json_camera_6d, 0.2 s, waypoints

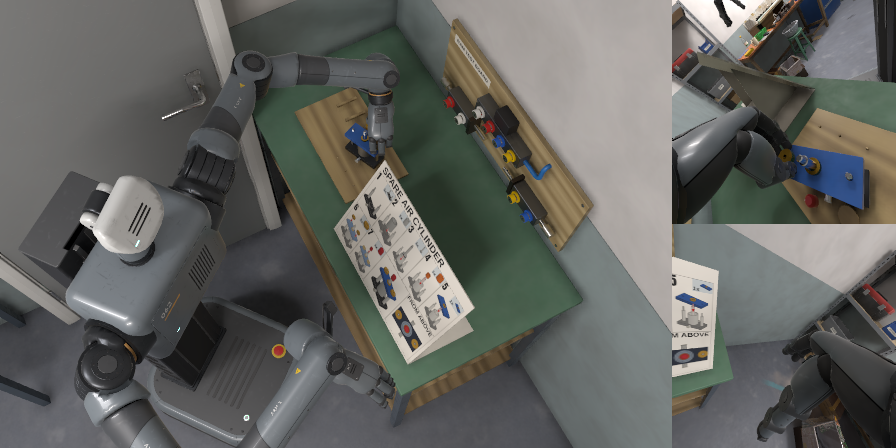R 57 320 1442, 4 40 91, 91 36 -20, 96, tips 17 -13 122, 29 106 124, 6 107 125, -18 107 121. L 110 -219 1885, 6 40 91, -6 -91 40, 17, tips 17 -30 123, 25 -64 124, 6 -63 125, -13 -40 64. Camera 1745, -4 -40 -91
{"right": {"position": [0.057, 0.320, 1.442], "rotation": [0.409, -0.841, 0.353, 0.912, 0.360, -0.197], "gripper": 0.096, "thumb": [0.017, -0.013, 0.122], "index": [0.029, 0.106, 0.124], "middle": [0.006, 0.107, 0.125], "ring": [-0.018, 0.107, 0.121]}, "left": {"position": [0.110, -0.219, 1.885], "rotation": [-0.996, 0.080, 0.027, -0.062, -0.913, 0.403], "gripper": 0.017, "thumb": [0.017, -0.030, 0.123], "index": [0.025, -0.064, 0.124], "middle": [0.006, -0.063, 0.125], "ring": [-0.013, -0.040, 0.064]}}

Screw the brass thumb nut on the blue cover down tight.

{"right": {"position": [0.058, 0.319, 1.442], "rotation": [0.409, -0.841, 0.355, 0.912, 0.360, -0.197], "gripper": 0.096, "thumb": [0.017, -0.013, 0.122], "index": [0.029, 0.106, 0.124], "middle": [0.006, 0.107, 0.125], "ring": [-0.018, 0.107, 0.121]}, "left": {"position": [0.109, -0.218, 1.894], "rotation": [-0.972, -0.190, 0.137, 0.228, -0.897, 0.379], "gripper": 0.002, "thumb": [0.017, -0.038, 0.122], "index": [0.025, -0.058, 0.123], "middle": [0.006, -0.058, 0.124], "ring": [-0.013, -0.040, 0.062]}}
